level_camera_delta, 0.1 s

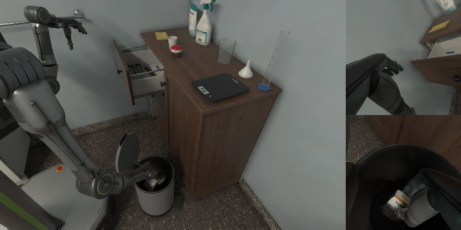R -134 1102 610, -29 95 -8, 62 25 74, 20, tips 18 35 147, 25 73 149, 5 72 149, -15 71 145, -32 70 130. L -550 407 1106, 4 94 32, -34 32 -89, 114, tips 18 13 147, 25 -124 148, 5 -125 149, -15 -125 145, -33 -123 122. Camera 1357, 0 67 74, 100 0 0

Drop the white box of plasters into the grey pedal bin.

R504537502498500497485t499525491i499485495m500493497r500496498l500500500 L500500500
